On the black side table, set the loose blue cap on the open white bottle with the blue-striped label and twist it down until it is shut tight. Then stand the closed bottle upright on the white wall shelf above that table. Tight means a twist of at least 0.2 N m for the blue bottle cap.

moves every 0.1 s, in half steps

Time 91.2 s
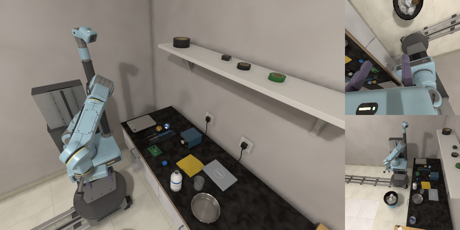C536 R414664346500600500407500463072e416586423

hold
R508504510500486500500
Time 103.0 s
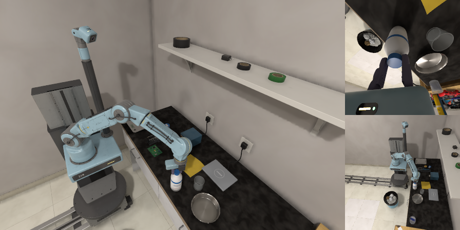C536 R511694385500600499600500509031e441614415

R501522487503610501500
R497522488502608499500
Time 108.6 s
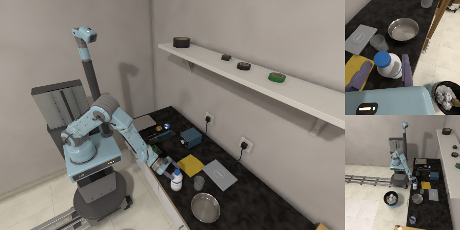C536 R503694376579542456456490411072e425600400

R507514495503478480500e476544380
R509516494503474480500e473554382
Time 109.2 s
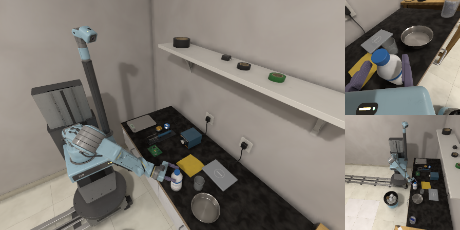C536 R505697375594526478477499403072e417615368

R503508497501494497500e489522472
hold
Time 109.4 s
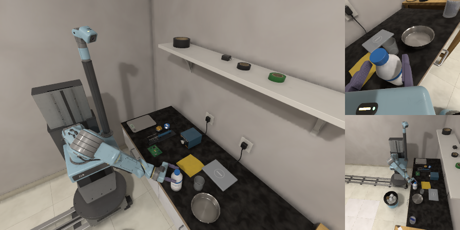C536 R506697375595524480480500402072e416618365

R500502500
hold
hold
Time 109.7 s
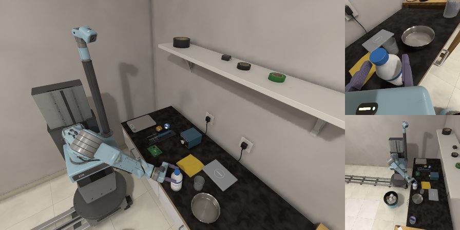C536 R506697375595525480480500402072e416618364

R508522503e504530483
R515544505e509560468
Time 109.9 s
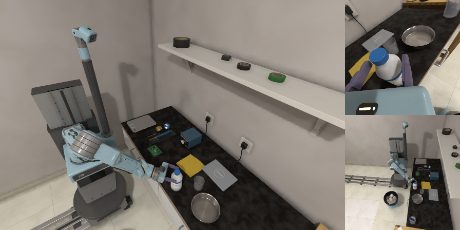C536 R506699376595525481480500402072e416621363

R514554503e509572464
R510550505e506570467
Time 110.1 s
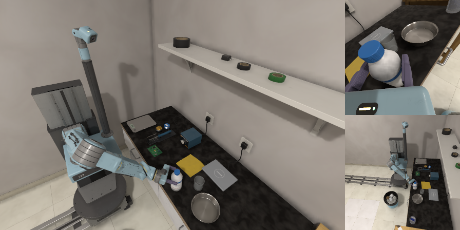C536 R508705376595525480480500402072e417628359

R507542506e505558474
R504528505e502540482
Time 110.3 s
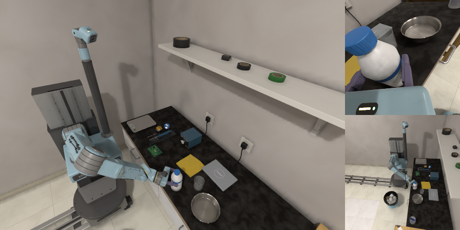C536 R509710376595525480480500402072e418635356

Re498520490
R498506501
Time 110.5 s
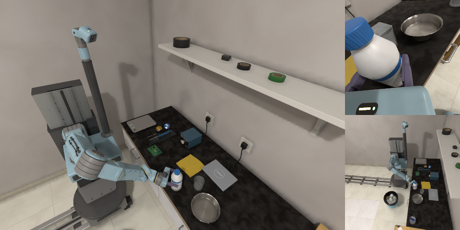C536 R509711377595525480480500402072e418638355

hold
R500500500500498500460
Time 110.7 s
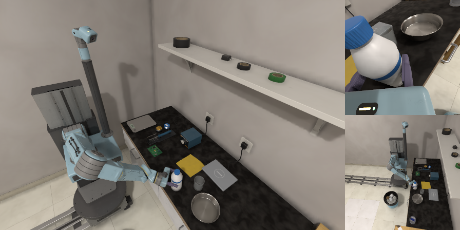C536 R509711377595525480480500402072e418638355

R500500500500500500460
R500500500500500500460
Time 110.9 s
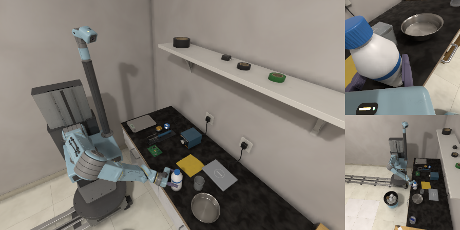C536 R509711377595525481480500402070e417638355

R501500502500500500460
R500500500500500500490
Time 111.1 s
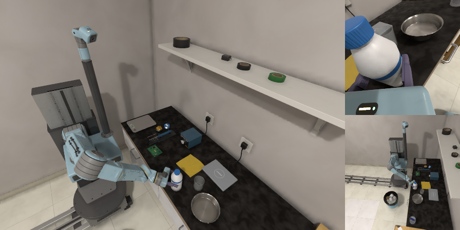C536 R509711377595525481480500402062e418638355

R500500500500500500490
R500500500500500500490
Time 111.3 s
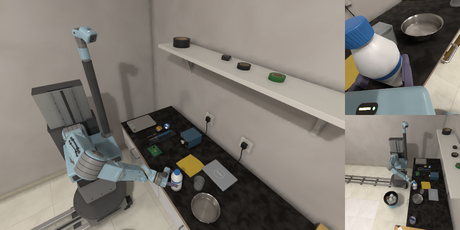C536 R509711377595525481480500402062e418638355

hold
hold
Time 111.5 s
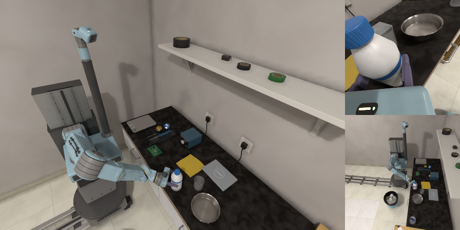C536 R509711377595525481480500402062e418638355

hold
hold
R500496500
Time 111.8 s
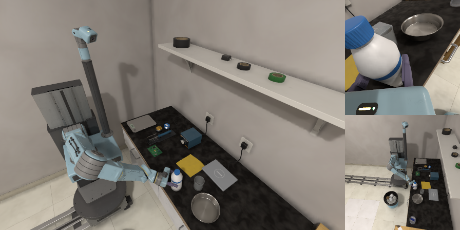C536 R509711377595525481480500402062e418638355

R500488500e501486502
R500472500e503472501
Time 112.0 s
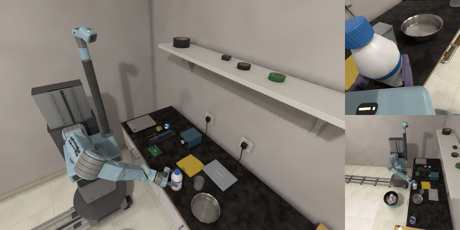C536 R509711377595525481480500402062e418636355

R500460500e502460499
R500452500e500454500
